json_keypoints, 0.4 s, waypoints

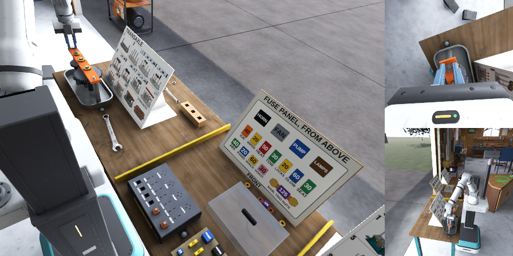R 582 -243 166, 1 1 -100, -21 -98 -1, 17. Base. Camera -583 -52 774, 52 -47 -71, -56 -82 13
{"arm": {"points": [580.3, -243.6, 286.3, 585.5, -224.5, 166.4, 577.9, -260.8, 166.1]}, "base": [0.0, 0.0, 0.000]}

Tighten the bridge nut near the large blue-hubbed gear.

{"arm": {"points": [580.1, -243.4, 286.0, 586.0, -217.6, 166.1, 574.0, -267.7, 165.8]}}
